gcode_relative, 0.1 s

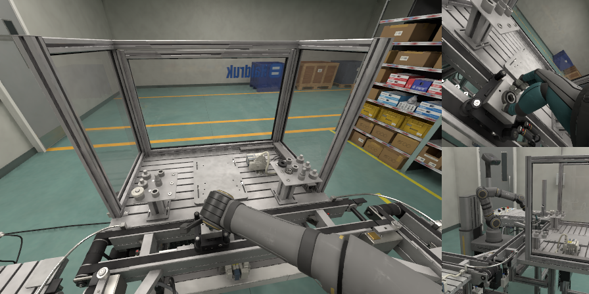R 355 125 91, 0 0 -100, 100 -1 0, 29, tips 13 17 105, 20 59 105, 6 59 105. Base. Camera 27 145 571, 84 -13 -53, -16 -99 0

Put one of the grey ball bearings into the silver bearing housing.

G91 G1 X0.0 Y0.0 Z0.0 A0.0 B0.0 C0.0 S34.5
M100 (thumb) 0.0 -2.1 0.0
